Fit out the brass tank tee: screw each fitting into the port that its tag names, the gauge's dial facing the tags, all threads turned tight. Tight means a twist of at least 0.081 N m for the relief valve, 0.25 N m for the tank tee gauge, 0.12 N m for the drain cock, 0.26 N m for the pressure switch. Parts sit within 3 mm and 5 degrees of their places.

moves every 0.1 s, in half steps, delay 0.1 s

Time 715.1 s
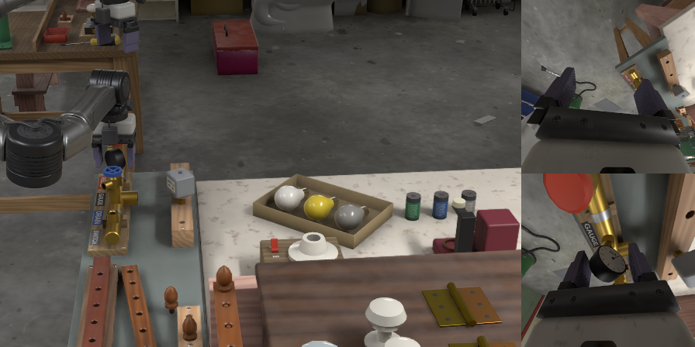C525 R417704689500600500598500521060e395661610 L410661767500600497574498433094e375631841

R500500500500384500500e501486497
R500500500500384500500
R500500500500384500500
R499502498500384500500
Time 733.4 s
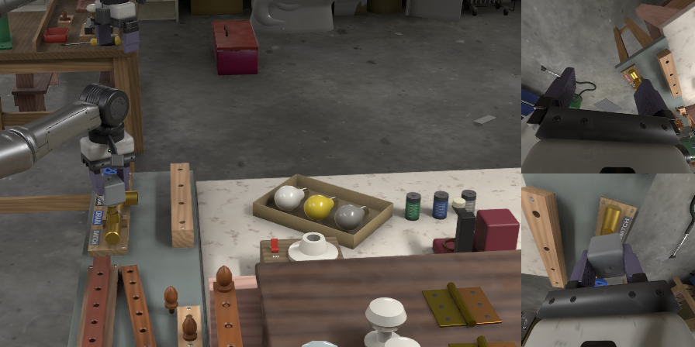C525 R421697646500600500406500466045e369656583 L410661767500600497574498433094e375631841

R501500502499544498500
R501500502499518498500
hold
hold
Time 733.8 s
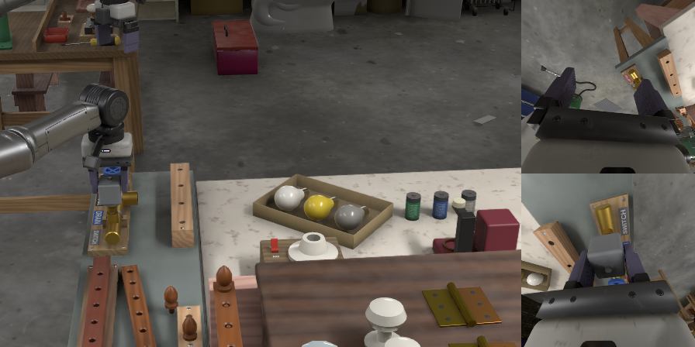C525 R421697646500600500400500494053e369656583 L410661767500600497574498433094e375631841

R500500500500500500500
hold
hold
hold
R500500500500472500500
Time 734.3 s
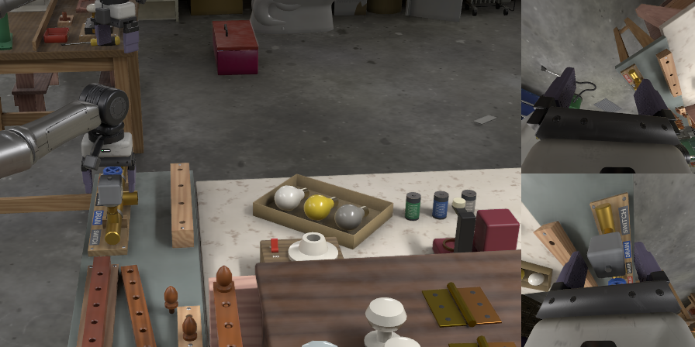C525 R421698646500600500400500494076e369656583 L410661767500600497574498433094e375631841

R500500500500440500500
R500500500500412500500
R500500500500394500500
R500500500500386500500e503492501
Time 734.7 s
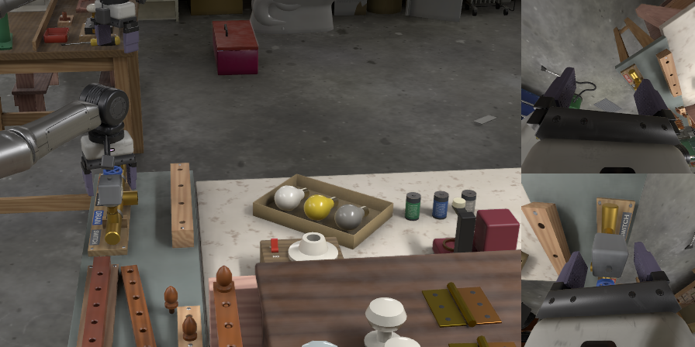C525 R421698646500600500415500447076e369656583 L410661767500600497574498433094e375631841

R500500500500384500500
R499500498500384500500
R500500500500384500500
R500500500500384500500
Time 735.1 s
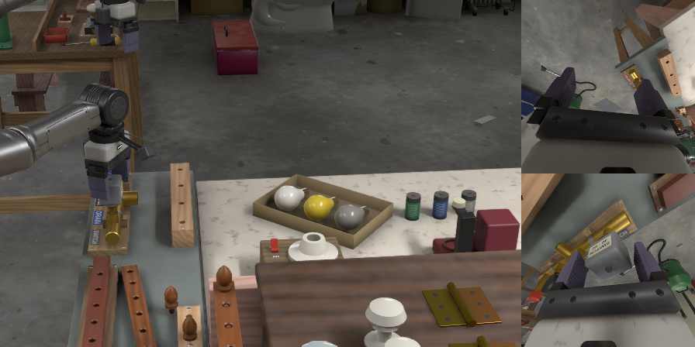C525 R421698646500600500475500403076e369655583 L410661767500600497574498433094e375631841

R500500500500384500500
R500500500500384500500e499492498
R500500500500384500500
R500498500500384500500
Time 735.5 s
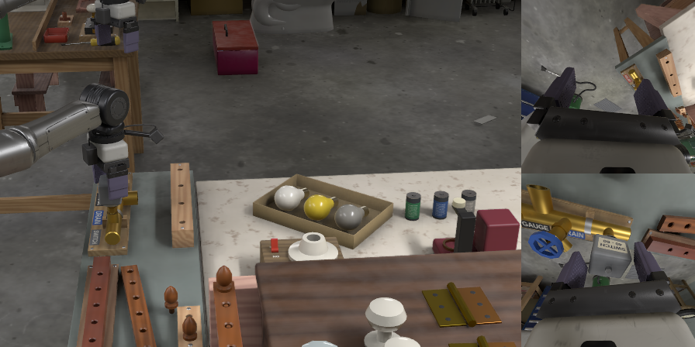C525 R421698646500600500559500419076e369655583 L410661767500600497574498433094e375631841

R500500500500388500500
R500500500500404500500
R500500500500426500460
R500500500500458500460
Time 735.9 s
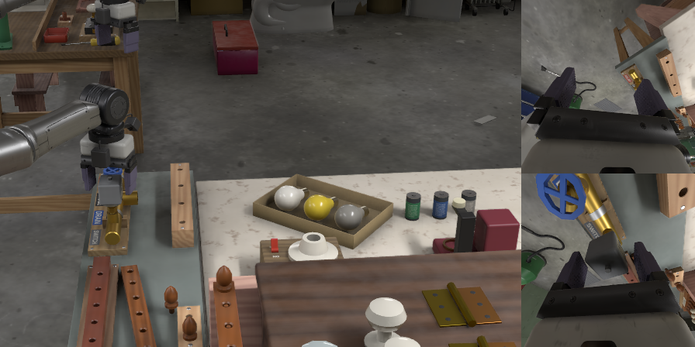C525 R421697646500600500600500493076e369655583 L410661767500600497574498433094e375631841

R500500500500482500460
R500500500500496500460
R500500500500500500468
hold
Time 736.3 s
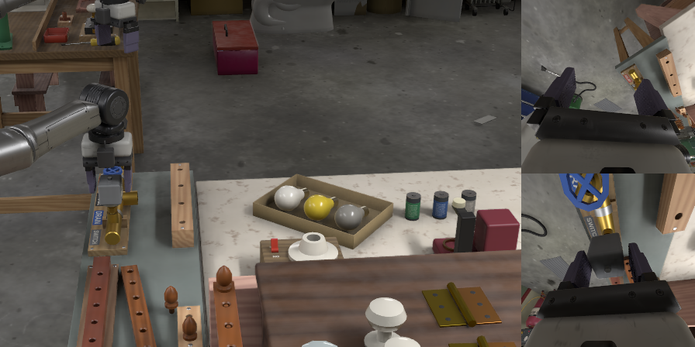C525 R421697646500600500600500507051e369655583 L410661767500600497574498433094e375631841

hold
hold
hold
R500500500500528500500
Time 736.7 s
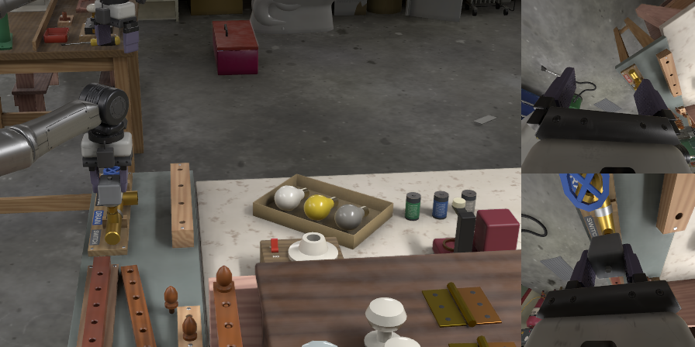C525 R421697646500600500600500507045e369655583 L410661767500600497574498433094e375631841

R500500500500560500500
R500500500500588500500e499494498
R500500500500606500500
R500500500500614500500
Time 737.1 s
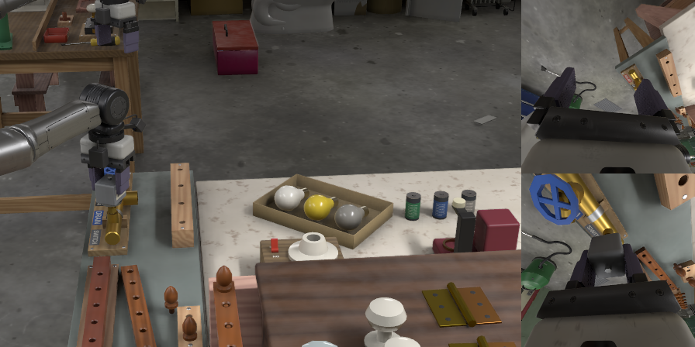C525 R421697646500600500591500458045e369654583 L410661767500600497574498433094e375631841

R500500500500616500500
R500500500499616498500
R500500500499616498500
R500500500499616498500e500498500
